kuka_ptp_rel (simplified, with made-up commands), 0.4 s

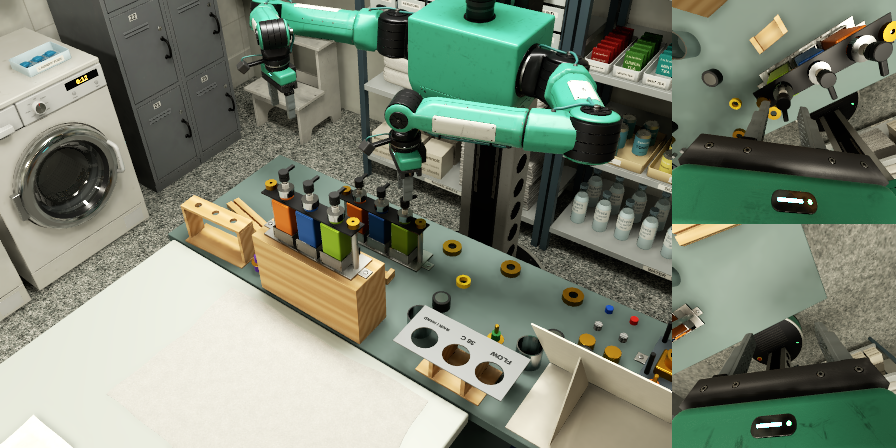R joints 97 73 -77 123 -78 105 70, 447 -358 232, 1 1 -100, -30 -95 -1, 80. L joints 106 33 -95 107 -76 89 33, 531 101 208, 0 0 -100, -65 -76 0, 38. Torso joints 619. Base. Camera 1535 810 1162, -56 -52 -65, -64 77 -7

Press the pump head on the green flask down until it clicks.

L: PTP_REL {A1 -0.28, A2 0.18, A3 -0.15, A4 0.19, A5 -0.32, A6 -0.22, A7 -0.02}
